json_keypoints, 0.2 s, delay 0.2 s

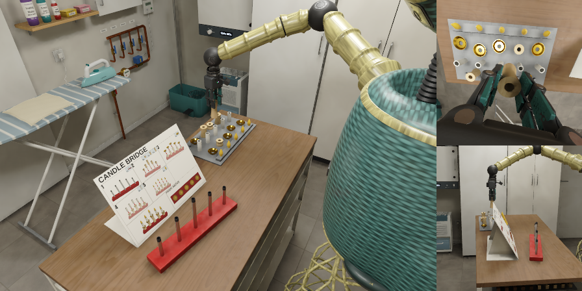R 838 -399 236, 0 -2 -100, 21 98 -1, 34. Base. Camera 142 716 947, 42 -69 -60, -86 -51 -1
{"arm": {"points": [837.6, -396.9, 356.1, 832.4, -425.2, 236.5, 843.6, -372.2, 235.8]}, "base": [0.0, 0.0, 0.000]}

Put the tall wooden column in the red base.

{"arm": {"points": [798.8, -303.7, 372.2, 793.9, -326.8, 252.4, 803.2, -283.0, 252.0]}}
